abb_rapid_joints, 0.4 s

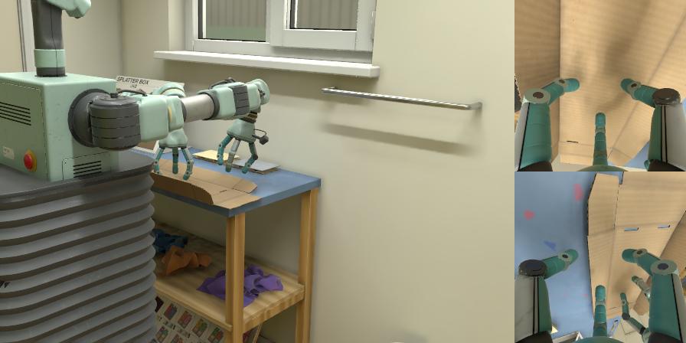R joints 93 1 -100 36 -103 115 26, 595 -21 60, -26 15 -95, -83 46 30, 74, tips 0 -45 147, 39 22 147, -39 23 146. L joints 79 29 -77 106 -141 124 76, 473 113 32, 0 0 -100, 72 70 0, 70, tips 0 43 146, 37 -22 147, -37 -21 147. Torso joints 262. Base. Camera -593 -1152 483, 73 63 -26, 66 -75 2
T_ROB_R: MoveAbsJ [93.0,0.6,-99.9,35.7,-102.7,115.1,25.5], vmax, fine, tool0;
T_ROB_R: g_MoveTo 73.9;
T_ROB_R: Set_thumb [0.0,-45.0,146.6];
T_ROB_R: Set_index [39.0,22.1,146.9];
T_ROB_R: Set_middle [-38.9,22.6,146.2];
T_ROB_L: MoveAbsJ [78.6,29.3,-76.9,106.0,-141.1,124.1,75.8], vmax, fine, tool0;
T_ROB_L: g_MoveTo 69.9;
T_ROB_L: Set_thumb [0.0,42.7,146.5];
T_ROB_L: Set_index [37.2,-21.7,146.5];
T_ROB_L: Set_middle [-37.4,-21.3,146.8];
Set_torso [261.5];
Set_base [0.0,0.0,0.0];

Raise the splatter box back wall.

T_ROB_R: MoveAbsJ [89.8,-1.4,-100.8,30.9,-102.7,113.8,22.7], vmax, fine, tool0;
T_ROB_R: g_MoveTo 74.0;
T_ROB_R: Set_thumb [0.0,-44.6,146.8];
T_ROB_R: Set_index [39.3,22.2,146.9];
T_ROB_R: Set_middle [-39.1,22.8,145.9];
T_ROB_L: MoveAbsJ [76.2,29.4,-74.3,107.9,-144.4,127.3,90.5], vmax, fine, tool0;
T_ROB_L: g_MoveTo 70.6;
T_ROB_L: Set_thumb [0.0,42.4,146.5];
T_ROB_L: Set_index [37.3,-21.9,146.6];
T_ROB_L: Set_middle [-37.3,-21.2,146.0];
